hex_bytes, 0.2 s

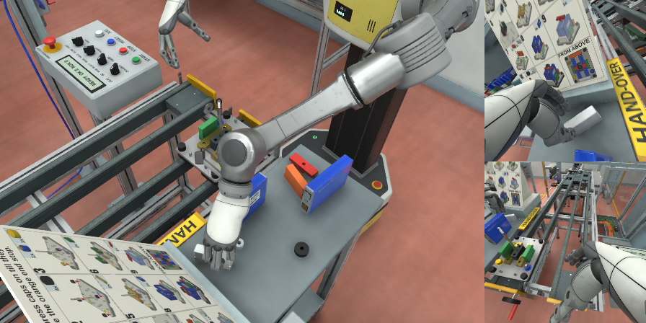R -145 642 926, 49 85 -19, -74 29 -60, 104, tips 9 -10 133, 25 112 135, 7 113 135, -11 113 131. L -46 743 364, 0 100 0, 28 0 96, 32, tips 15 -26 134, 26 -75 135, 6 -75 135, -11 -43 71. Base. Camera 815, 0 78 63, 100 0 0

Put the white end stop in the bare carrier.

8008008008008008000008008008008008008008008008008008008008077F9801800800800AF7800800800800800800800800800800800800800800800
